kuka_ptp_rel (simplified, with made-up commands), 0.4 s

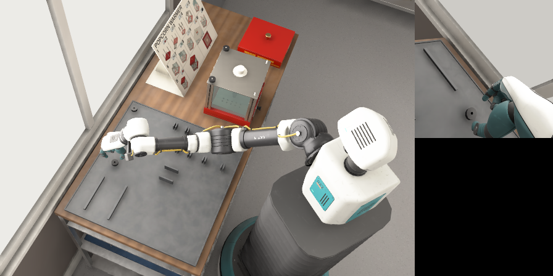R joints 38 35 62 18 -66 16, 570 -567 75, 0 0 -100, 86 -51 0, 28, tips 15 17 124, 15 77 125, 6 43 74, -10 40 66, -22 39 59. Torso joints 342. Base. Camera 726 259 1583, -30 -42 -86, -88 47 8

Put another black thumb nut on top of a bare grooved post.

PTP_REL {A1 0.23, A2 -0.13, A3 -0.89, A4 -0.06, A5 0.65, A6 -0.29}
GRIP(28.7)
